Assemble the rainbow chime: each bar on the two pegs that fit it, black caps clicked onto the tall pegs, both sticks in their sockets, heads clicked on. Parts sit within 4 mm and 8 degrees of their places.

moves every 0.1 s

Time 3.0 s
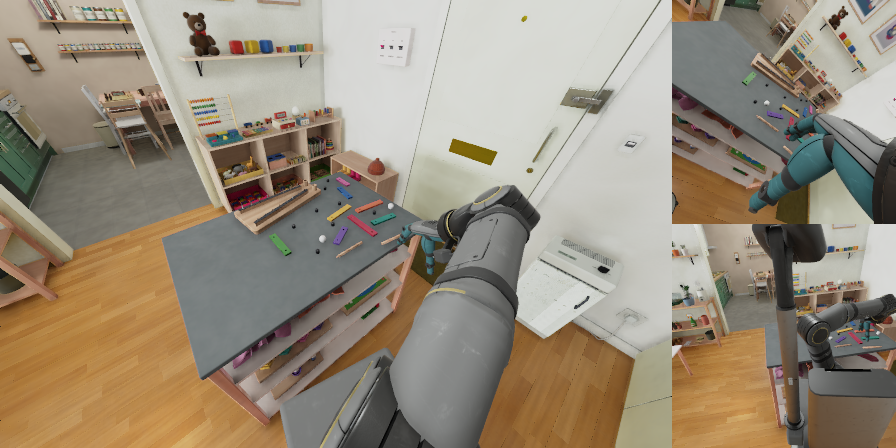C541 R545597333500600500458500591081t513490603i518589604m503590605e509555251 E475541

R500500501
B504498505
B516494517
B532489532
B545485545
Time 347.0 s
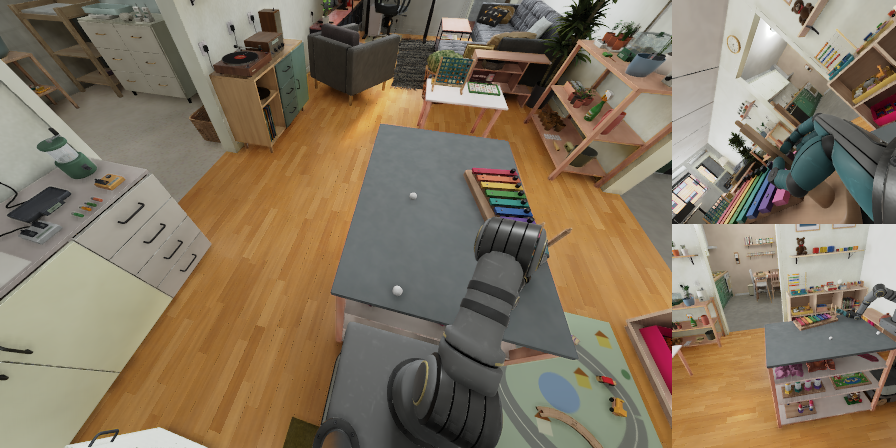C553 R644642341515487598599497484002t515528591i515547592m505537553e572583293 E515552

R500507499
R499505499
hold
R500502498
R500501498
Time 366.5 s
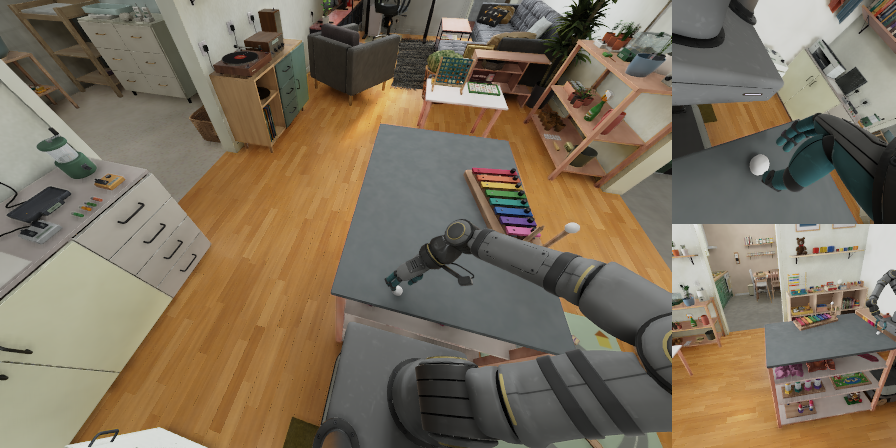C553 R545652308501600500402501481037t512514604i520564606m506564605e589565246 E515552

hold
R500501498
hold
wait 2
R499506498501500501500t500499500i500501500
R499513498
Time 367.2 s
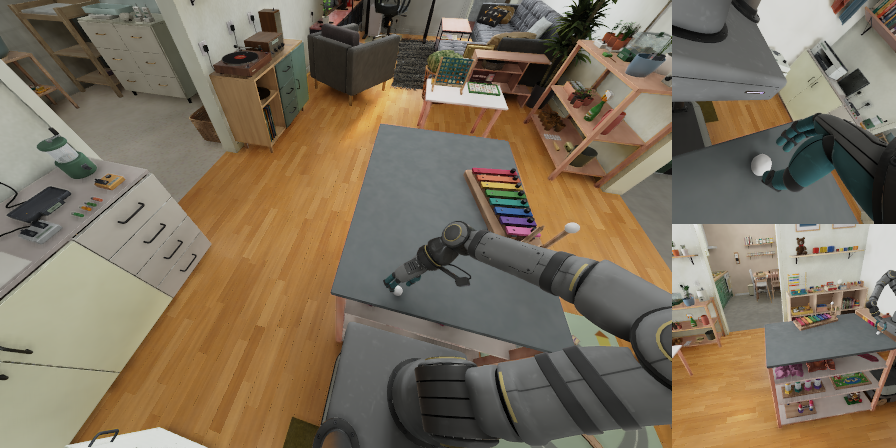C553 R545654308501600500402501481038t512514604i520564606m506564605e590565248 E515552

R499518498
R499518498
R500516498
R500513498
R500508499
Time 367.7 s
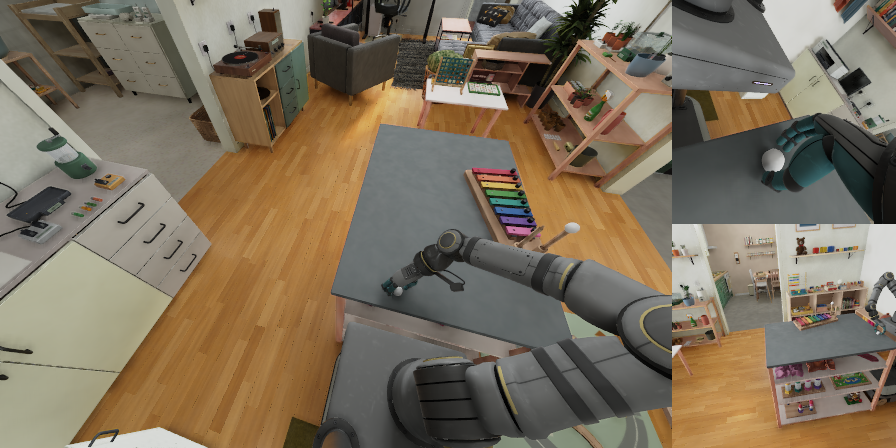C553 R544661308500600500402500481038t512514604i520565606m506564605e592568252 E515552

hold
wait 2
Rt500503500i500497500m500498501
Rt500505500i500495500m500496501
Rt500505500i500495500m500495500
Rt500505500i500494500m500494500
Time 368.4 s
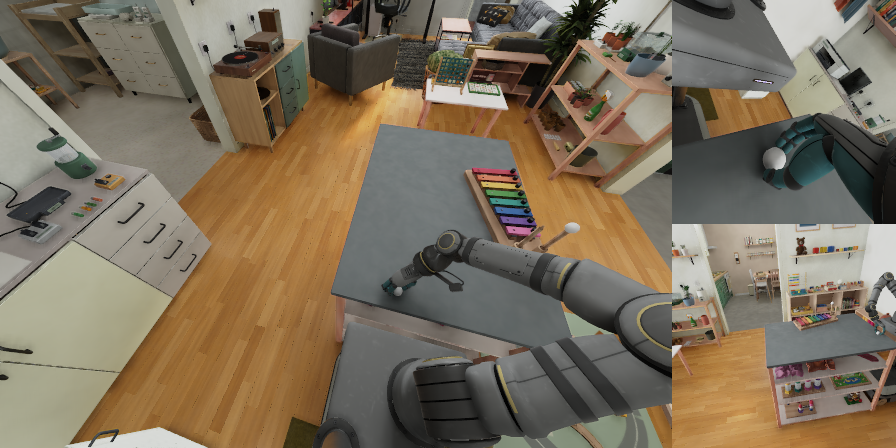C553 R544661308500600500402500481031t512517604i520561606m506561606e592569252 E515552

Rt500504500i500494500m500494500
Rt500504500i500494500m500495500
Rt500499500i500499500m500494500
Rm500494500
Rt501505499i500496499m500498499
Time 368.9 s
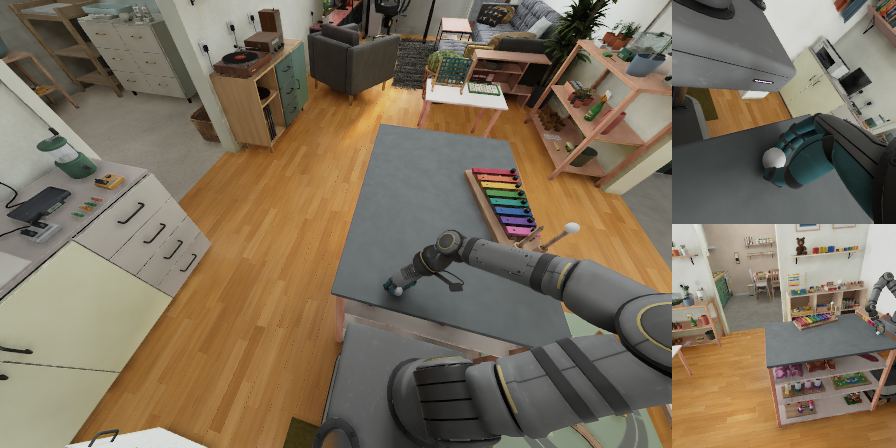C553 R544661308500600500402500481024t512518605i520556606m506553606e592569252 E515552

Rt501513497i499493498m500498498
R500498498
R501490498500501501500t501512497m499496498
R504481499500504501500t501512497i499493498
R516471503500511500500
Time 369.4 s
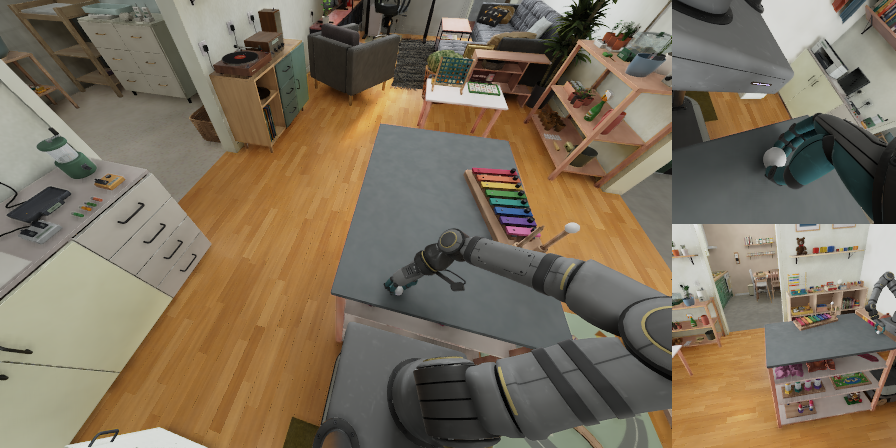C553 R545659308500600500402500482021t512521604i520555605m505554605e592568250 E515552

R529465507500518500500m500495498
R544465511500524500500t502513497i499492498
R552468514501528501500t502514497i499491498m500494498
R558472516501531501500t502516496i499490497m500493497
R559474517500533500500
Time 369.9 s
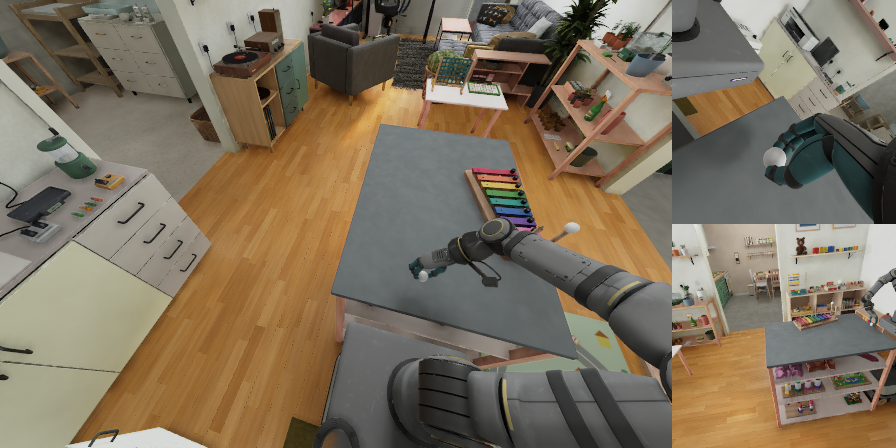C553 R562645314499600500401499516021t512521604i520555606m505554605e588563238 E515552

R560475516500534500500
R559475516500534500500
R559475516500535500500
R559476516500535500500
R559476516500536499500
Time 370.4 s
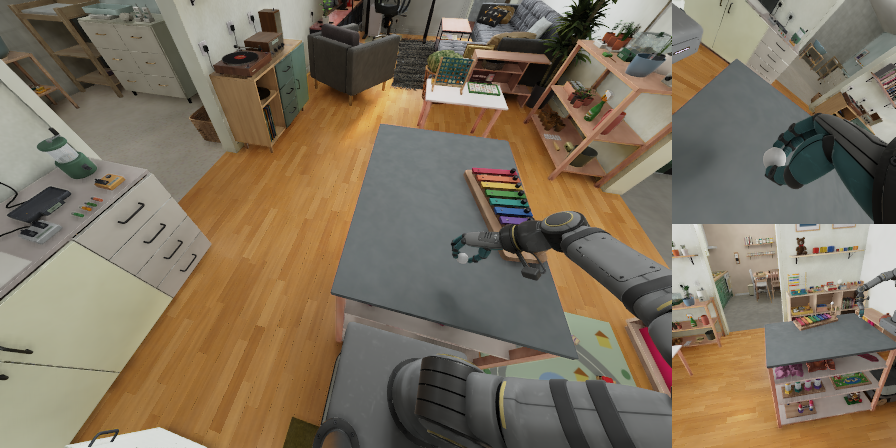C553 R588634322499600500422500563021t512521604i521554605m505553605e584561234 E515552

R558476516501535499500
R558475516501535499500
R558475517501535500500
R559476517500534500500
R559476517500533500500
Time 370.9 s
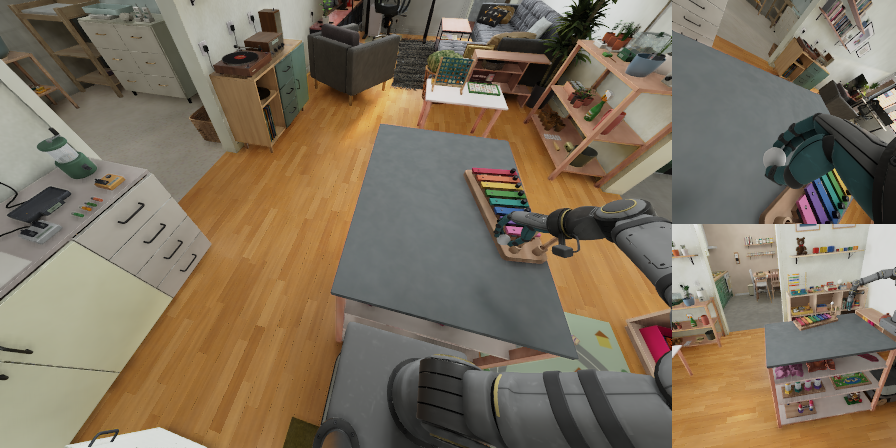C553 R614624330499600500464500593021t512521604i521554605m505553605e583559238 E515552

R559477516500532499500
R557478516501531499500
R552483515501527499500
R544490512500522499500
R531501508500515499500
